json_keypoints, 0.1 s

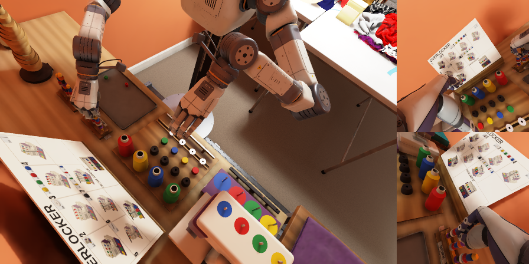R 629 -4 878, 1 0 -100, 77 64 1, 0, tips 14 42 124, 23 46 124, 6 49 125, -10 42 59, -22 41 53. L 499 290 1075, 0 0 -100, -100 0 0, 96, tips 15 12 123, 21 -106 124, 4 -106 125, -13 -107 122, -28 -104 102. Base. Camera 790 448 1550, -50 -19 -85, -65 73 22
{"right": {"points": [628.2, -4.7, 998.3, 621.3, -10.8, 878.2, 636.7, 2.0, 878.4], "thumb": [13.7, 41.9, 123.7], "index": [23.1, 46.3, 124.0], "middle": [5.5, 49.2, 124.8], "ring": [-10.0, 42.1, 58.7], "little": [-21.7, 41.1, 53.2]}, "left": {"points": [499.0, 289.8, 1194.5, 441.1, 289.8, 1074.5, 557.1, 289.9, 1074.6], "thumb": [15.0, 12.0, 123.1], "index": [21.1, -105.7, 124.2], "middle": [4.0, -106.2, 125.3], "ring": [-12.6, -106.9, 121.5], "little": [-28.2, -104.4, 102.2]}, "base": [0.0, 0.0, 0.000]}

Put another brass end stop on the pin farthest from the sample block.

{"right": {"points": [629.4, -3.5, 995.2, 621.8, -10.3, 875.3, 637.2, 2.5, 875.2], "thumb": [15.2, 47.4, 121.7], "index": [22.6, 46.8, 124.5], "middle": [5.5, 46.7, 123.7], "ring": [-10.0, 42.8, 56.8], "little": [-21.7, 42.0, 51.4]}, "left": {"points": [500.5, 290.4, 1193.6, 442.4, 290.3, 1073.6, 558.4, 290.4, 1073.5]}, "base": [0.0, 0.1, 0.000]}
